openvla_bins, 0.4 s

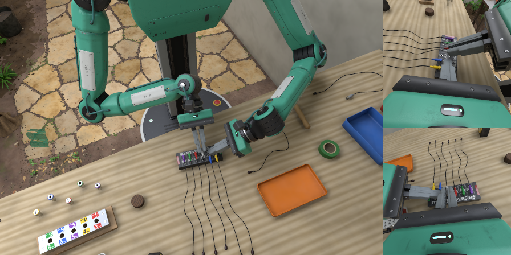R 32 67 913, 20 98 6, -98 21 -7, 6. L 69 78 927, -79 46 40, -21 -82 54, 0. Camera 865, -5 -53 -85

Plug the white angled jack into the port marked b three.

128 130 131 128 128 128 1 128 128 128 128 128 128 0
